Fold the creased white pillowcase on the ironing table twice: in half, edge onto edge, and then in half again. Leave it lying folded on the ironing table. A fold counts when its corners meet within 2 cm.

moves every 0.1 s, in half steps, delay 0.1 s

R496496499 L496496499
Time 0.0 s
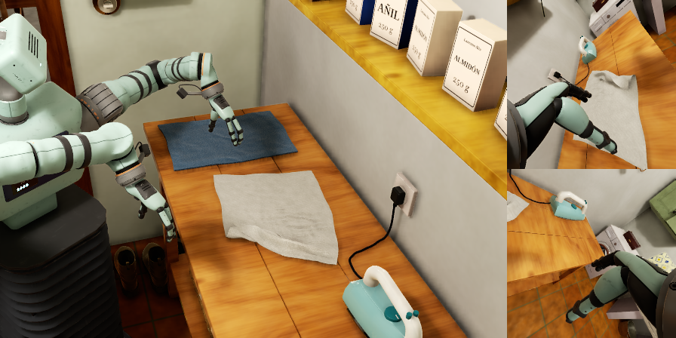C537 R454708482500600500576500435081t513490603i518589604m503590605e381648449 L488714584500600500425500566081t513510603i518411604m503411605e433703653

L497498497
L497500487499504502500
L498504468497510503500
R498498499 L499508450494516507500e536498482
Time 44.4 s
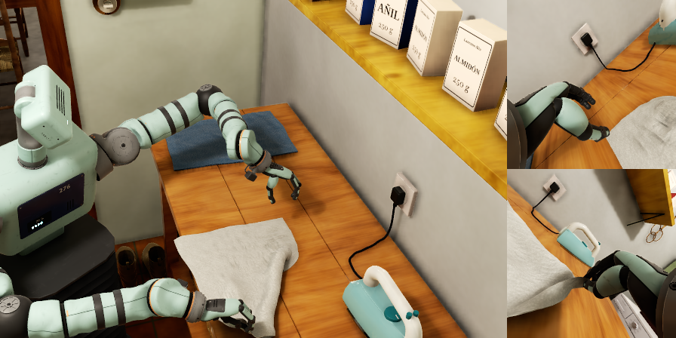C537 R504751447553585497585447497000t513539602i518548605m503544603e390721428 L530740546511599489403508476047t513490604i518431605m504431605e476703616

R499504498 L492548515512496511500
L492540508512496511500
R496498501 L495526505510496509500
L498514501507498506500
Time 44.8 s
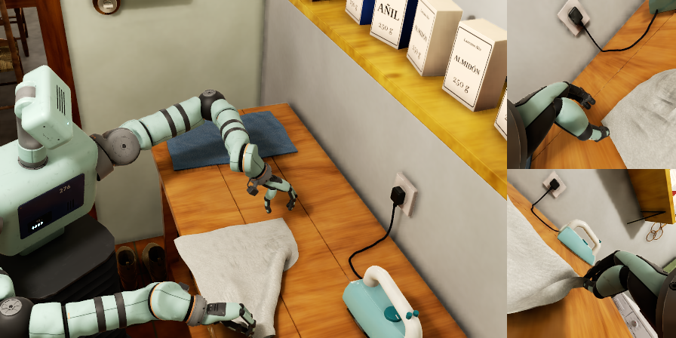C537 R505752447553585497585447496000t513539602i518548605m503544603e390722428 L528751549503600498404502473047t513490604i518431605m504431605e477707615

R496496501 L496504499
hold
hold
L498496501
Rt502512495m500499500 L498500501
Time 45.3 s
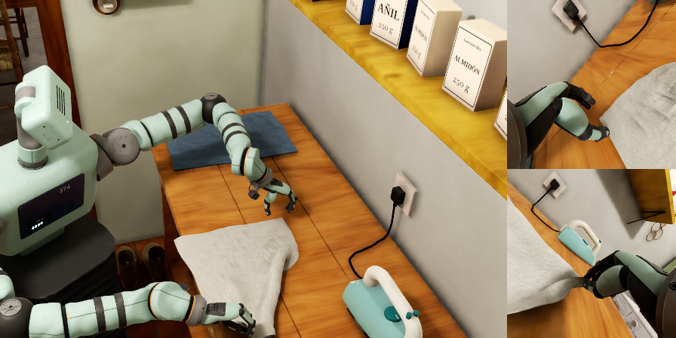C537 R505752447553585497585447496000t513539602i518548605m503544603e390723428 L528752549501600500404501473047t513490604i518431605m504431605e478709614

Rt501503499i499496498m500505502 L498518501500498500500
Rt500485502i500510500m500513502 L498536501
Rt500473503i500519501m500522502 L498542501500498500500
Rt501472502i500520500m500519501 L498536501500498500500
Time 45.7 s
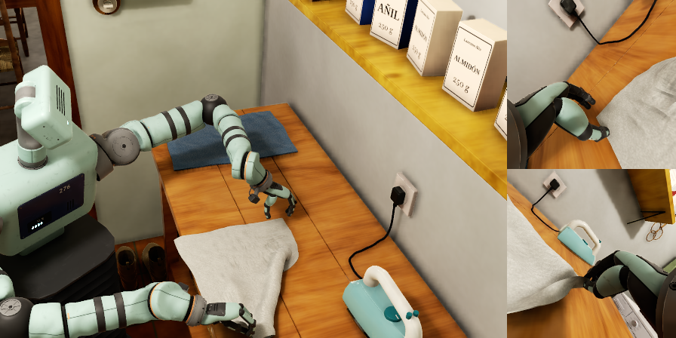C537 R505753447553585497585447496000t512537602i517550605m503548604e390723428 L528757549500600500404500472047t513490604i518431605m504431605e479710614

R496494501t500482501i500512500m500513500 L498524501
R496490501m500506500 L496514501
hold
L498508500
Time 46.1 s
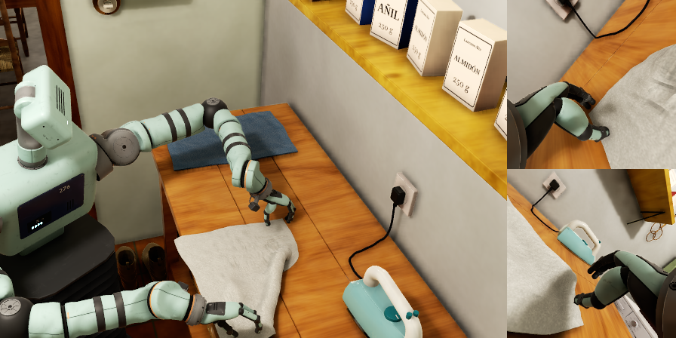C537 R504752447553585497585447496045t513511605i518568605m503568605e390722428 L528763550500600500404500471046t513490604i518431605m504431605e479713614

L500508500
R500498500 Lt500501501
Lt500501501
hold
R502498500
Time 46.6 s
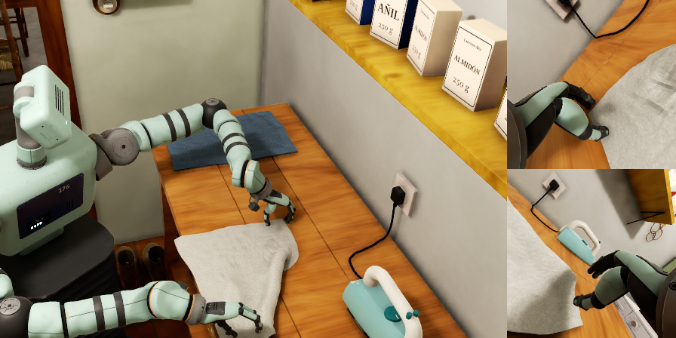C537 R504752447553585497585447496046t513510605i518568605m503568605e391722428 L528763549500600500404500471045t512489604i518431605m504431605e479713613

hold
Lt500502501
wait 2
R499488504501498502500 L496508501t501500500i500501500
R496478509502496507500 L494508500500500500500t501495499i500504500m500502500
